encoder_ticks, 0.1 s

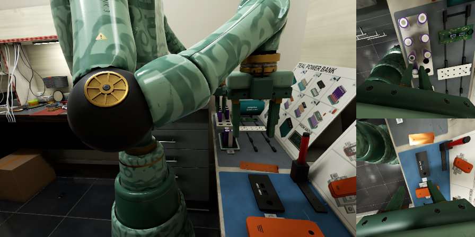R joints 10 43 -16 131 165 152 -106, 315 -289 175, 0 0 -100, 99 -13 0, 57. L joints 37 42 -66 112 81 -107 -27, 348 192 72, 1 0 -100, 85 -53 0, 17. Torso joints 430. Base. Camera 173 -648 338, -3 94 -33, 100 1 -6
2160,2537,1870,3535,3920,3783,847,57,2469,2530,1302,3319,2969,836,1737,17,430,0,0,2048

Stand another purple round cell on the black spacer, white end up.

2159,2536,1871,3534,3920,3781,847,57,2491,2523,1300,3342,3006,792,1770,7,430,0,0,2048
